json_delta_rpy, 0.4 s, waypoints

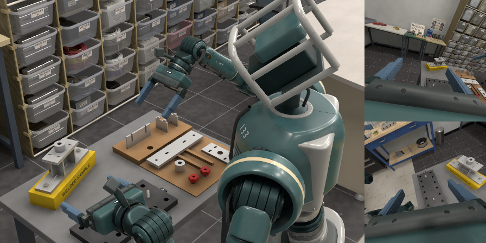R 424 -131 318, 35 70 -62, 86 -50 -7, 110. L 395 318 363, 87 -46 -18, -46 -89 3, 110. Base. Camera -78 1122 1124, 27 -80 -54, -95 -31 0

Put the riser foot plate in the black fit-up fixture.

{"right": {"position": {"x": 20.2, "y": -82.1, "z": -115.3}, "rotation": {"roll": 1.4, "pitch": 4.4, "yaw": 9.9}}, "left": {"position": {"x": 0.1, "y": 0.0, "z": -0.1}}, "base": {"forward": -0.1, "left": -0.2, "turn_left": 0.0}}
